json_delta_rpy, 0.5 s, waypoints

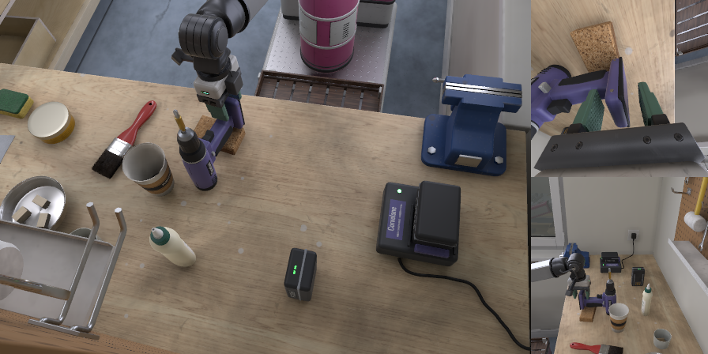R 730 -102 983, 9 6 -99, -98 18 -7, 52. Camera 1217 180 1734, -40 -19 -90, -23 97 -10

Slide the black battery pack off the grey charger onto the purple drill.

{"arm": {"position": {"x": -4.1, "y": -3.1, "z": 49.7}, "rotation": {"roll": 0.0, "pitch": 0.1, "yaw": 0.0}}}
